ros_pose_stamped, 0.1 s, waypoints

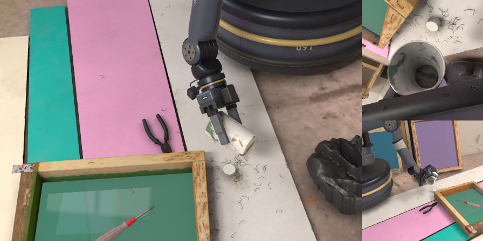R 217 582 143, -31 73 -61, -53 -66 -53, 67. Camera 269 1363 1116, 6 -65 -76, -100 0 -7
pose: {position: {x: 0.2171, y: 0.5823, z: 0.1432}, orientation: {x: -0.875, y: 0.197, z: 0.256, w: 0.362}}
gripper: {position: 0.0667}

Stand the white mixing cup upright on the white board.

pose: {position: {x: 0.2434, y: 0.5207, z: 0.1439}, orientation: {x: -0.913, y: 0.106, z: 0.196, w: 0.341}}
gripper: {position: 0.0602}
